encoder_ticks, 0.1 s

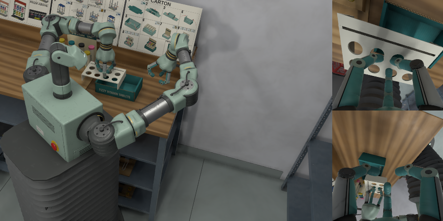R joints 103 16 -87 70 -99 111 7, 535 -6 190, -17 30 -94, -96 -26 9, 37, tips 0 -27 132, 23 13 133, -23 13 133. L joints 100 51 -86 118 -120 124 12, 412 244 131, -5 2 -100, 97 -23 -6, 21, tips 0 14 144, 19 -7 146, -19 -7 146. Torso joints 316. Base. Camera -488 -899 1232, 58 46 -68, 69 -72 11
3217,2226,1058,2848,925,3307,2129,37,0,-27,132,23,13,133,-23,13,133,3187,2628,1070,3392,685,3460,2183,21,0,14,144,19,-7,146,-19,-7,146,316,0,0,2048

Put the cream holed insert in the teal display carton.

3217,2226,1058,2847,925,3307,2128,38,0,-27,133,23,13,133,-24,13,133,3184,2567,1058,3312,673,3449,2164,6,0,13,143,6,-4,141,-6,-6,141,316,0,0,2048
